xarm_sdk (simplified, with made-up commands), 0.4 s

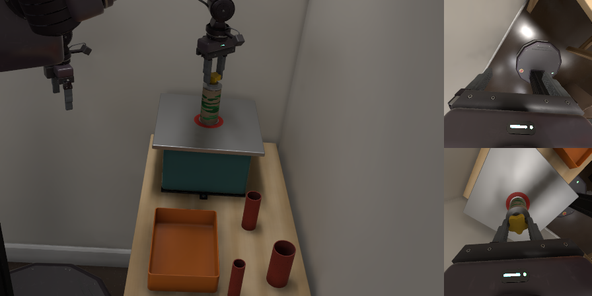R 574 -46 338, 0 0 -100, -98 -18 0, 38. L 221 255 192, 0 0 -100, 0 -100 0, 110. Base. Camera -174 -1101 939, 51 66 -55, 83 -55 11
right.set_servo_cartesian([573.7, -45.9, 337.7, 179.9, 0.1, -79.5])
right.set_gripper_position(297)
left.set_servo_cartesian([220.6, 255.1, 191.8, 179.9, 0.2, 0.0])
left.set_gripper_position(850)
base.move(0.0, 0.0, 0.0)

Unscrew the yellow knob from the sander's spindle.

right.set_servo_cartesian([573.5, -46.9, 337.0, 179.9, 0.1, -46.1])
right.set_gripper_position(413)
left.set_servo_cartesian([220.7, 254.8, 192.1, 180.0, 0.1, 0.0])
